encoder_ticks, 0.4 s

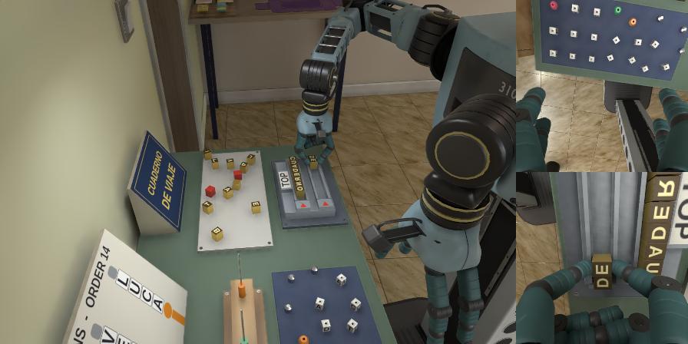R joints 100 85 -116 139 -102 79 -117, 315 -281 923, -1 0 -100, 99 -14 -1, 15, tips 19 -15 131, 19 16 132, -19 -19 81, -19 12 105. L joints 127 69 -109 128 -71 94 -32, 360 241 1091, 0 0 -100, 0 -100 0, 112, tips 19 66 131, 19 -66 131, -19 -66 131, -19 66 131. Torso joints 726. Base. Camera 607 480 1504, -15 -77 -62, -98 21 -3
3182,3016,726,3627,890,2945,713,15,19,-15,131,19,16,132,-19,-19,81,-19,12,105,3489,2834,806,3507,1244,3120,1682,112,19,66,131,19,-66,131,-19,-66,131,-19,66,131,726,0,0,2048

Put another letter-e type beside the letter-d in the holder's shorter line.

3180,3016,725,3627,886,2943,713,27,19,-24,131,19,22,132,-19,-22,85,-19,20,95,3489,2834,806,3508,1244,3120,1682,112,19,66,131,19,-66,131,-19,-66,131,-19,66,131,726,0,0,2048
